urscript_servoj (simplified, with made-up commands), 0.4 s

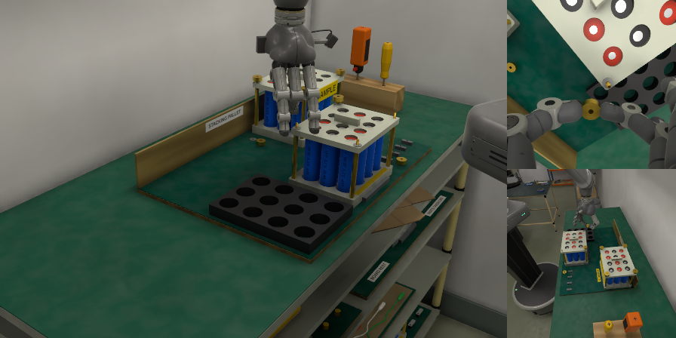R joints -31 34 -11 103 -4 51 -162, 559 214 185, -1 1 -100, -96 28 2, 17, tips 0 -22 157, 30 96 176, 0 18 160, -30 95 177. Torso joints 837. Base. Camera -393 843 623, 77 -45 -45, -50 -87 2
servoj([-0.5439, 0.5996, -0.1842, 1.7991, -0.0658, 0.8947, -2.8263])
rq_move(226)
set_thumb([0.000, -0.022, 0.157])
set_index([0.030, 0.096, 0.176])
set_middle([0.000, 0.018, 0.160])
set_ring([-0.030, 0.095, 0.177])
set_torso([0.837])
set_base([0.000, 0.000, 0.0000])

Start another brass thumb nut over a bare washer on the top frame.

servoj([-0.4649, 0.5553, -0.0645, 1.8904, -0.1380, 0.8325, -2.8243])
rq_move(250)
set_thumb([0.000, -0.016, 0.154])
set_middle([0.000, 0.009, 0.155])
set_torso([0.839])
set_base([0.000, 0.000, 0.0002])
